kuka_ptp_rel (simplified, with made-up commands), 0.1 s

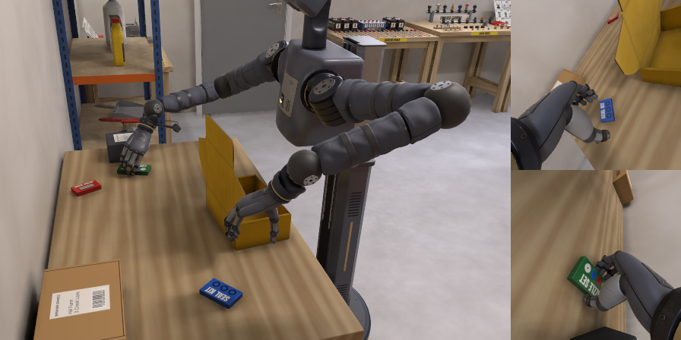R joints 41 51 -52 86 82 -47 -65, 592 -262 17, 37 -10 -93, 26 97 0, 51, tips 16 15 124, 21 82 125, 3 81 125, -12 76 122, -27 76 109. L joints 54 118 -75 123 120 -34 -40, 329 447 167, 0 0 -100, -86 50 0, 70, tips 15 -4 124, 21 -89 125, 4 -89 125, -13 -90 122, -28 -91 108. Torso joints 680. Base. Camera 567 1313 778, -23 -86 -45, -97 24 4

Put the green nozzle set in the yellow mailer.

R: PTP_REL {A1 0.46, A2 0.48, A3 0.20, A4 0.88, A5 -0.07, A6 -0.66, A7 0.80}
R: GRIP(36.9)
L: PTP_REL {A1 0.06, A2 0.05, A3 -0.08, A4 0.01, A5 0.07, A6 0.01, A7 -0.11}
L: GRIP(69.9)
